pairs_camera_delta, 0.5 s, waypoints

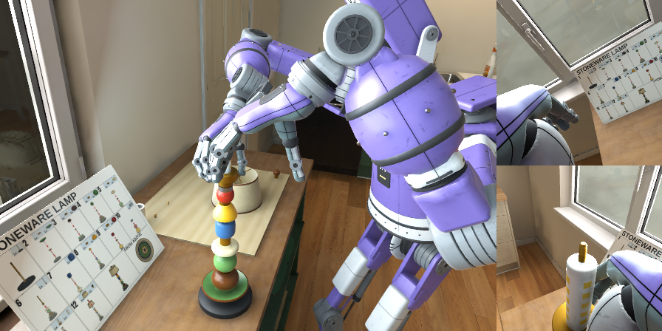R -49 16 779, 19 98 -1, -90 17 -39, 59, tips 15 10 124, 24 83 125, 6 84 125, -10 40 62. L 17 9 532, -3 90 44, 100 7 -7, 96, tips 15 12 123, 21 -106 124, 4 -106 125, -13 -107 122. Base. Camera 722, 3 -90 -44

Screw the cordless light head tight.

R: position x=-3 y=-1 z=-2 rotation rx=+0.8 ry=-35.0 rz=-17.0 grip=-1 thumb thumb_x=+0 thumb_y=+0 thumb_z=+0 index index_x=+0 index_y=+0 index_z=+0 middle middle_x=+0 middle_y=-1 middle_z=+0 ring ring_x=+0 ring_y=+0 ring_z=+4 | L: position x=+0 y=+0 z=+0 rotation rx=-0.5 ry=-0.3 rz=+0.6 | base forward=-1 left=+0 turn_left=+0.0
